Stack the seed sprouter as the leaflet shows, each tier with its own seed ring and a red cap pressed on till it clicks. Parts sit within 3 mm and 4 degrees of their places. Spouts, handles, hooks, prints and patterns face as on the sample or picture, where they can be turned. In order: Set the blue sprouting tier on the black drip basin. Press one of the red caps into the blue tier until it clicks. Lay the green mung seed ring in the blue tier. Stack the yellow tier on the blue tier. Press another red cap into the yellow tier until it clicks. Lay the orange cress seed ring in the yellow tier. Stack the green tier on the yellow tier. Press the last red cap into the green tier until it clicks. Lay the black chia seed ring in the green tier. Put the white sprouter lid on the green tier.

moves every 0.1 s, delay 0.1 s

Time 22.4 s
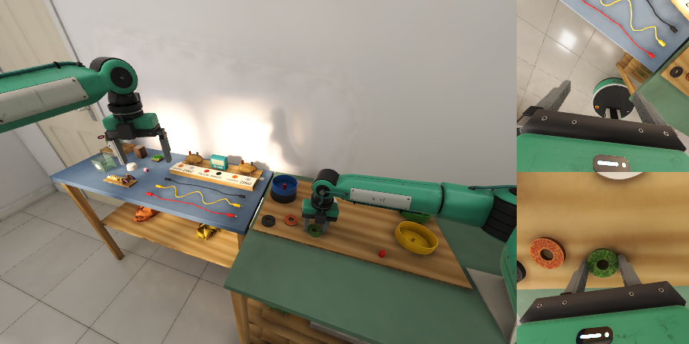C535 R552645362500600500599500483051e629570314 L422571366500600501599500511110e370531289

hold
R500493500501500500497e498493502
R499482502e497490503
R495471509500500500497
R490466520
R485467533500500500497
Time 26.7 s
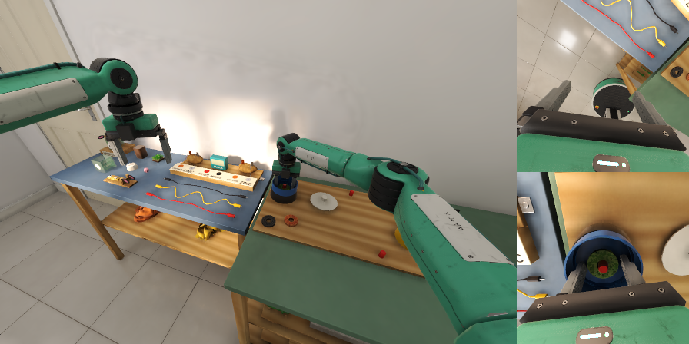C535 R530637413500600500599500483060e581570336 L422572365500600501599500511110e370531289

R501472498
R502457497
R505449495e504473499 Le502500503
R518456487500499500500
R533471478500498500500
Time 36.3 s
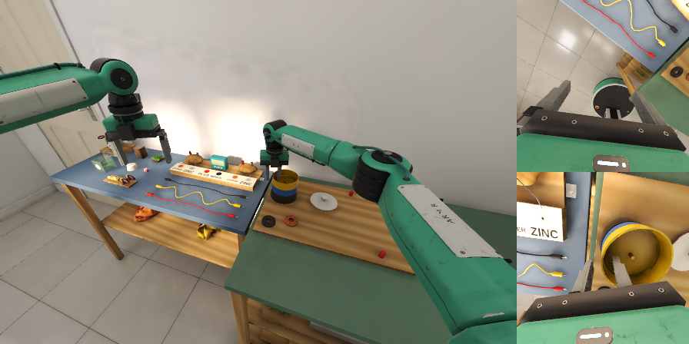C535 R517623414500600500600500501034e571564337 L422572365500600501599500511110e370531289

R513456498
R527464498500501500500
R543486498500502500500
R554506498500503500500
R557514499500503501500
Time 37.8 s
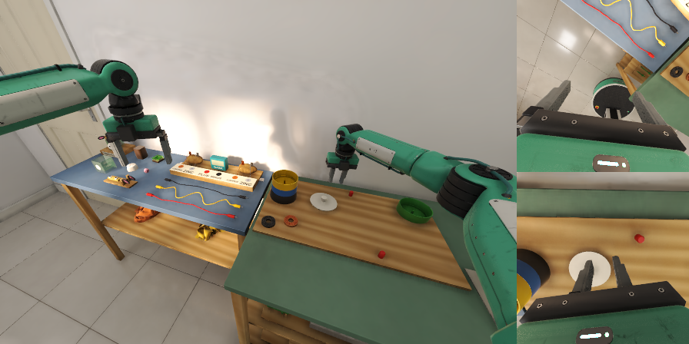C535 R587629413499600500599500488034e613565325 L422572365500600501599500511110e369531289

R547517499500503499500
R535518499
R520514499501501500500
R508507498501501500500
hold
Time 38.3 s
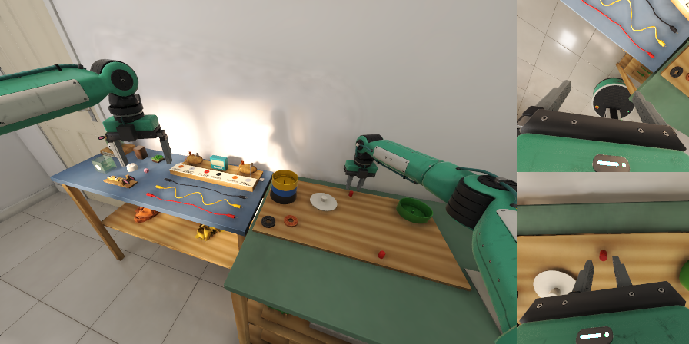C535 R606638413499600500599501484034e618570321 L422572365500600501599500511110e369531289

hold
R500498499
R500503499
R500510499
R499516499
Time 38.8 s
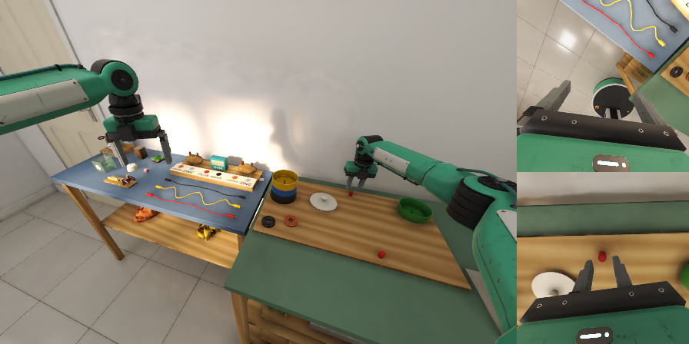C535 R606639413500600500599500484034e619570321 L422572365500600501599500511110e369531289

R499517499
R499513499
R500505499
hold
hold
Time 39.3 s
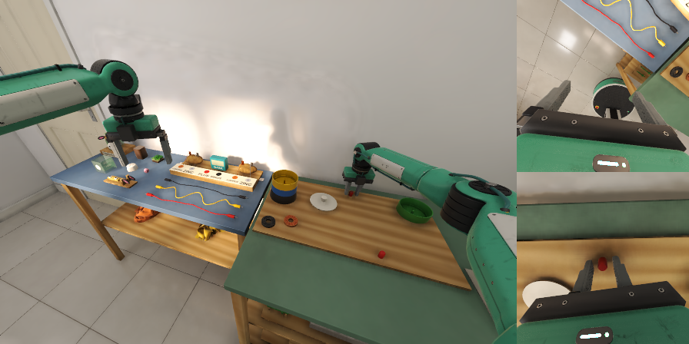C535 R606645413500600500599500484034e617573322 L422572365500600501599500510110e369531289

hold
hold
R499499499
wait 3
R499499498500500500466
hold
hold
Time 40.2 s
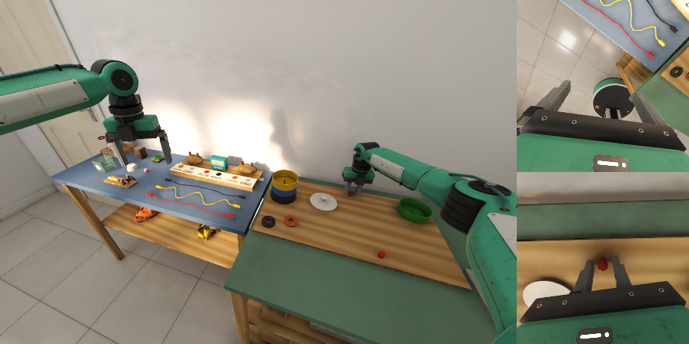C535 R605645413500600500599500484022e617573322 L422572365500600501599500511110e369531289

hold
R497492499
R493480499
R480470499
R464468499
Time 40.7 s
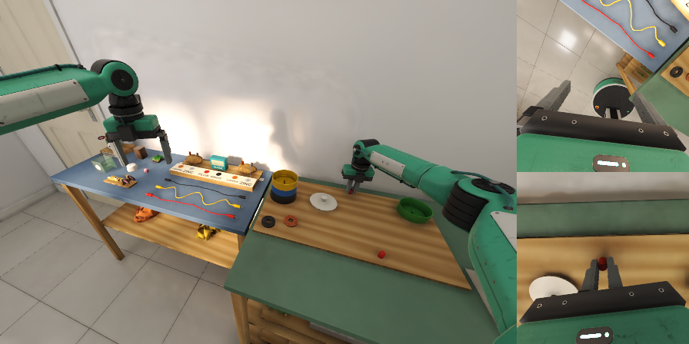C535 R603641413500600500599500484015e617572321 L422572365500600501599500511110e369531289

R451472499
R445476499
R444479499
R444479499e474489515
R445479499
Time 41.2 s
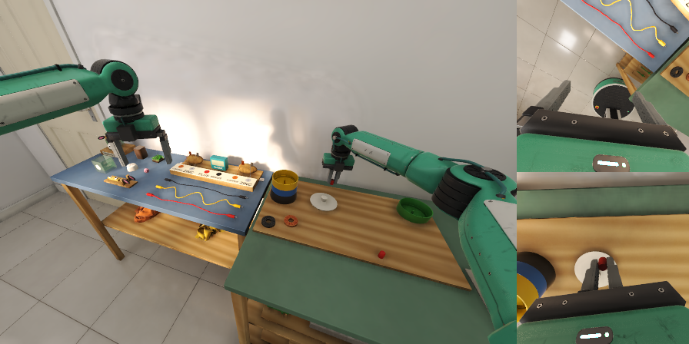C535 R577628413500600500599500484015e612566325 L422572365500600501599500511110e369531289

R445478499
R444480499
R444480499
R445480499
R445481499
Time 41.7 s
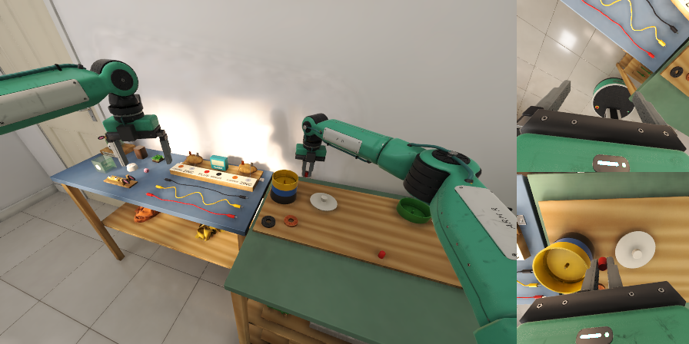C535 R549618413500600500599500484015e597560332 L422572365500600501599500511110e369531289

R452489499
R465504499
R480511499
R493507499
hold
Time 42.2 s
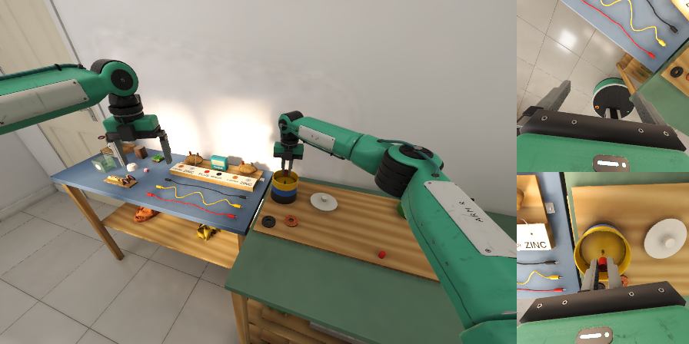C535 R530617413500600500599500484015e583560336 L422572365500600501599500511110e370531289

hold
hold
hold
R501500499
hold
R502500499
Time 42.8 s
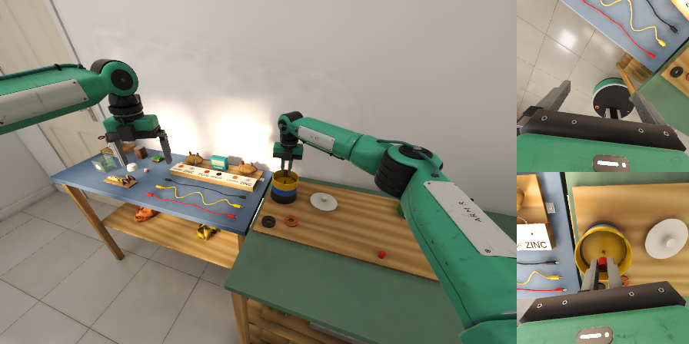C535 R530617413500600500599500484015e582560336 L422572365500600501599500511110e370531289

hold
R501499499
hold
R500500498
R501507498
R501515498
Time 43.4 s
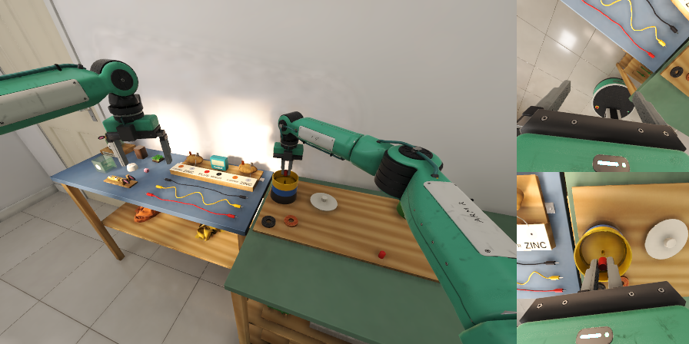C535 R530617413500600500599500484015e582560336 L422572365500600501599500511110e370531289

R501519499
R501518499
R501516499
R500514498
R500511499
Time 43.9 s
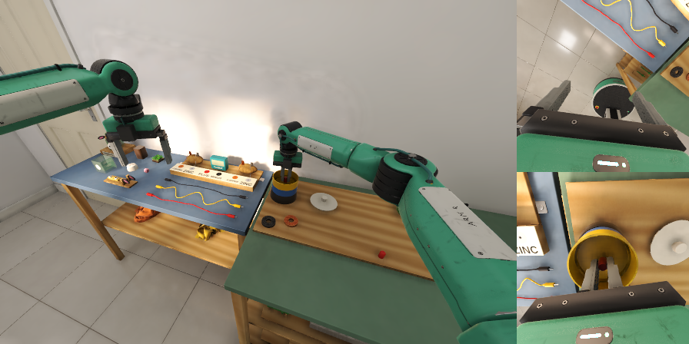C535 R530627413500600500599500484015e582564336 L422572365500600501599500511110e370531289

R501509499
R501510499
R501512499
R501512499
R501509499
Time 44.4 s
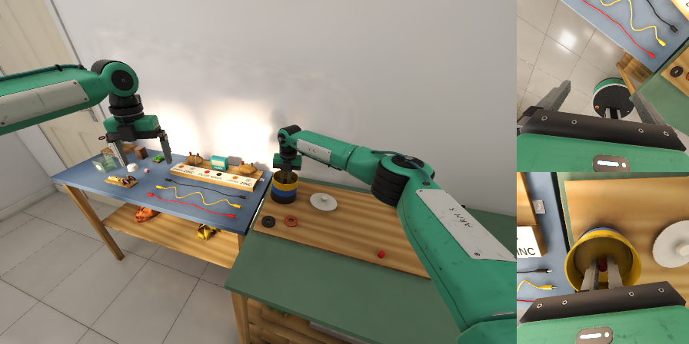C535 R530629414500600501599500484015e582566337 L422572366500600501599500511110e370532290

R501503499
R500497498
R500496498
hold
hold
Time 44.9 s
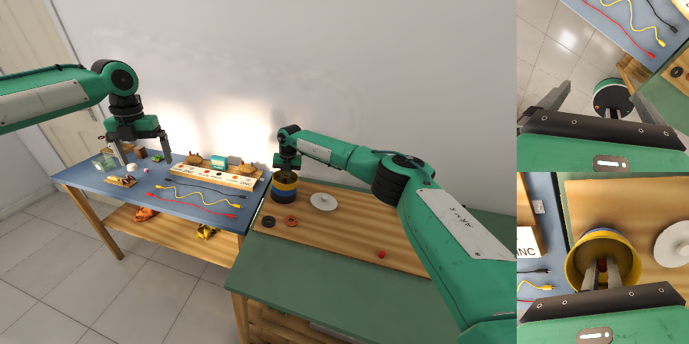C535 R530629413500600500599500484015e582566336 L422572365500600501599500511110e370531289

hold
R501499499
hold
R501499499500500500510
R501499499500500500508
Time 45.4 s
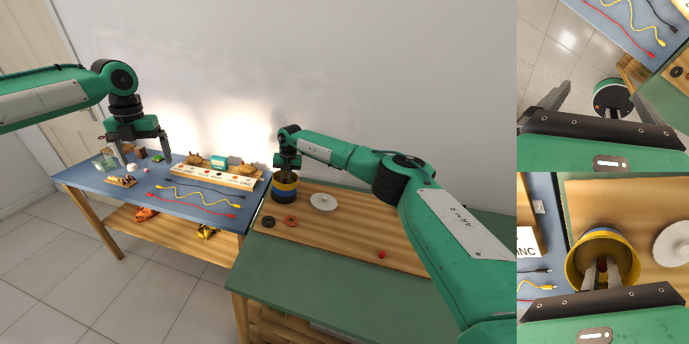C535 R530629413500600500599500484016e582566336 L422572365500600501599500511110e370531289

hold
hold
R500496498
R500490498
R501485499
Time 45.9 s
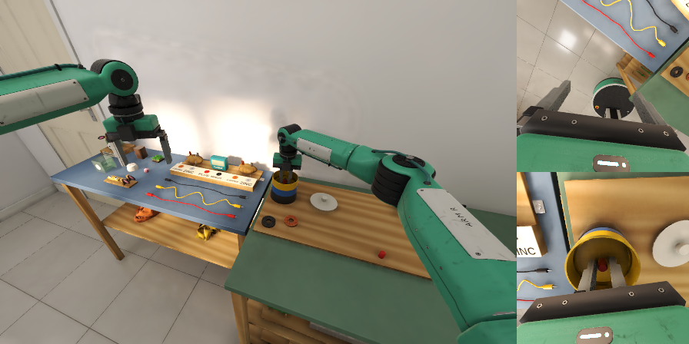C535 R530628413500600500599500484023e582566336 L422572365500600501599500511110e369531289

R501483499
R501487499
hold
R501498499
hold
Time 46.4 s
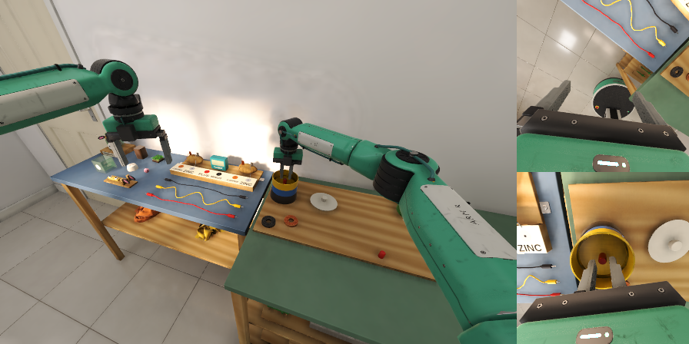C535 R530622414500600500599500484023e582563336 L422572365500600501599500511110e370531289

hold
R500500498500500500477
R501501498
R501502499
R501503499
R500506499
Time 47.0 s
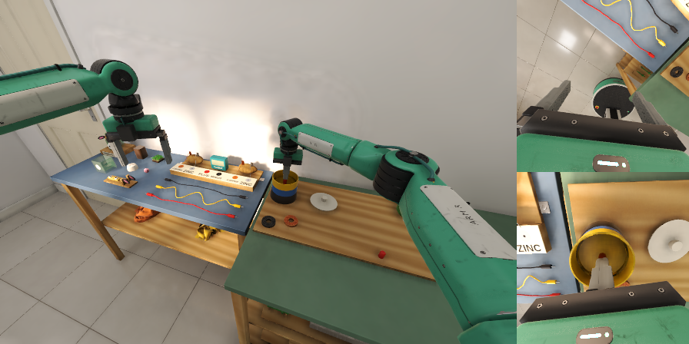C535 R530623414500600500599500484000e582563336 L422572365500600501599500511110e370531289

R500510498
R501515499
R501521499
R501525499
R501528499
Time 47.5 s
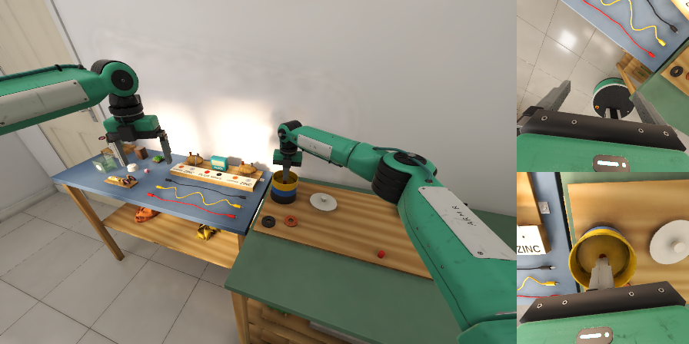C535 R530625415500600501599500484000e582564337 L422572366500600501599500511110e370532290

hold
R501525499
R501505499
R501486499
R501481498
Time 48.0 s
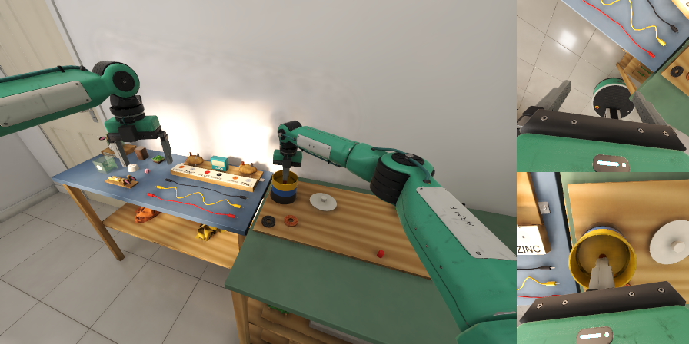C535 R530624415500600500599500484000e581564338 L422573366500600501599500511110e370532291

hold
hold
hold
R501494491500503500540
R502490479500506500540
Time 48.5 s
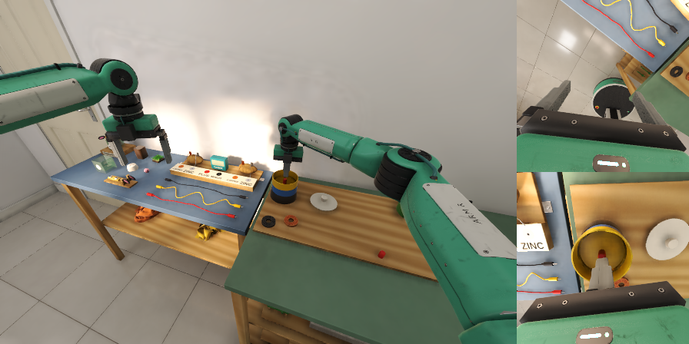C535 R530619413500600500599500484000e583561336 L422572365500600501599500510110e369531289

R503491463500509500540e532491491
R504498451500512500539e537495489
R505502446500514501500
R505505445499514501500
R504512448499513500500
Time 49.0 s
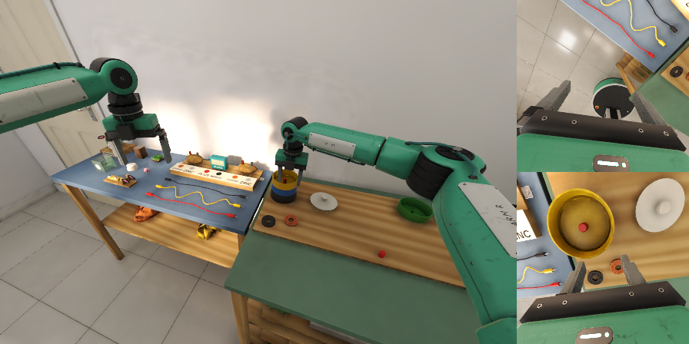C535 R531617395500600501594500467062e600558331 L422571365500600501599500511110e370531289

R503522453499512500500
R502536468499508500500
R502545483499504500500
R501543493500502500500
R500533497
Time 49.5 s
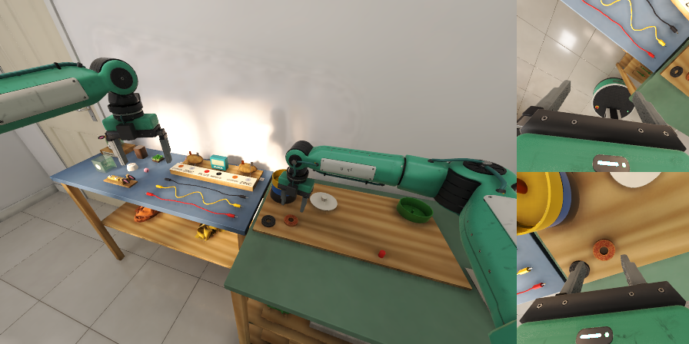C535 R533630375500600500587500451062e611564326 L422571366500600501599500511110e370531289

R500517499
hold
hold
hold
R500505499
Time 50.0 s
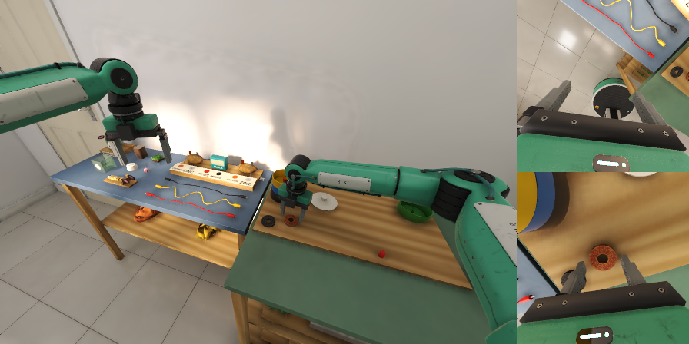C535 R533640375500600500587500450062e611569326 L422572365500600501599500511110e370531289

R500510498
R501514498
R501512499
R500508499
hold
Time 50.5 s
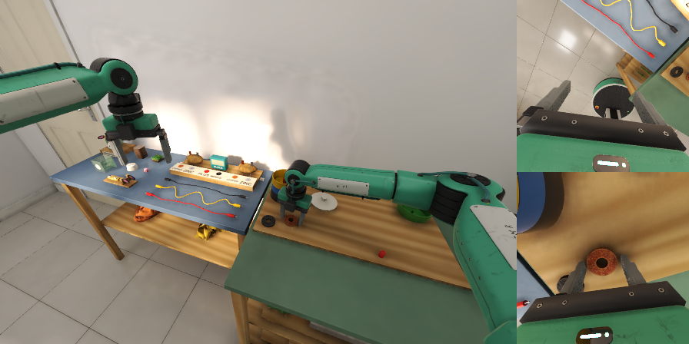C535 R533645374500600500587500450062e610571326 L422572365500600501599500511110e370531289

hold
hold
R501499499500500500497
hold
R500499499500500500497
hold
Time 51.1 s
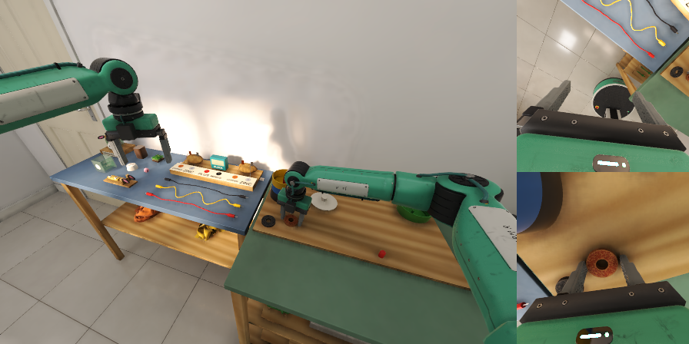C535 R533645374500600500587500451059e610571326 L422572365500600501599500511110e370531289

R500499499500500500497
hold
R501499499500500500497
hold
R500499499500500500497
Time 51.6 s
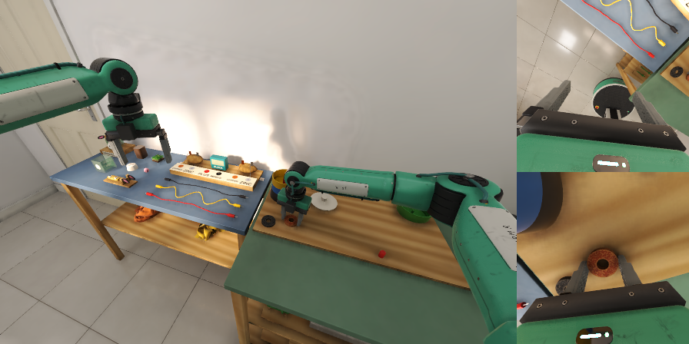C535 R533645374500600500587500451052e610571326 L422572365500600501599500511110e370531289

R500499499500500500497
R500493499500500500497
R500483499500500500497e501490500
R500469500e500485501
R500457500500500500497e501480500 Le501501502
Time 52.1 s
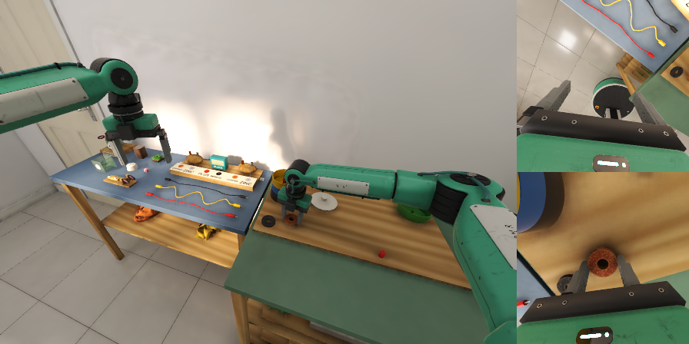C535 R533643374500600500587500451049e611570326 L422572365500600501599500511110e370531289

R500452504e499480501
R499453513500500500497e492479504
R498461526
R497472538500500500497
R497481546
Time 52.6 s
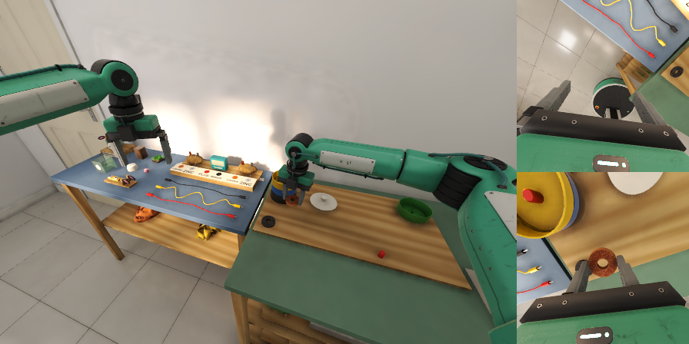C535 R532621380500600500587500451048e608560327 L422572366500600501599500511110e369532289

R497486548
R497489548500500500497
R497491548
R498499541
R499510528
